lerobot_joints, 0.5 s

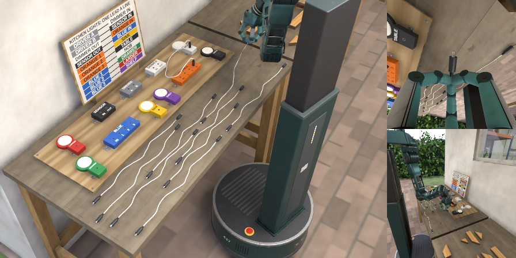R joints 46 10 114 40 -110 143, 344 -169 129, -14 23 -96, -96 -26 7, 0, tips 0 -7 136, 5 3 136, -6 3 136. Torso joints 787. Base. Camera -770 1224 1346, 51 -48 -71, -68 -74 1
{"j1.pos": 46.4, "j2.pos": 9.8, "j3.pos": 114.0, "j4.pos": 40.3, "j5.pos": -110.3, "j6.pos": 143.4, "grip.pos": 0, "thumb_x.pos": 0.0, "thumb_y.pos": -7.1, "thumb_z.pos": 135.7, "index_x.pos": 5.0, "index_y.pos": 2.9, "index_z.pos": 135.9, "middle_x.pos": -5.6, "middle_y.pos": 3.2, "middle_z.pos": 136.5, "t1.pos": 787.2, "forward.pos": 0.0, "left.pos": 0.0, "turn_left.pos": 0.0}

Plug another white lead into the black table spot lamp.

{"j1.pos": 30.2, "j2.pos": 23.5, "j3.pos": 84.3, "j4.pos": 43.4, "j5.pos": -109.2, "j6.pos": 157.1, "grip.pos": 19, "thumb_x.pos": 0.0, "thumb_y.pos": 15.7, "thumb_z.pos": 113.0, "index_x.pos": -22.6, "index_y.pos": -13.3, "index_z.pos": 99.2, "middle_x.pos": 23.4, "middle_y.pos": -13.8, "middle_z.pos": 99.5, "t1.pos": 787.2, "forward.pos": 0.0, "left.pos": 0.0, "turn_left.pos": 0.0}
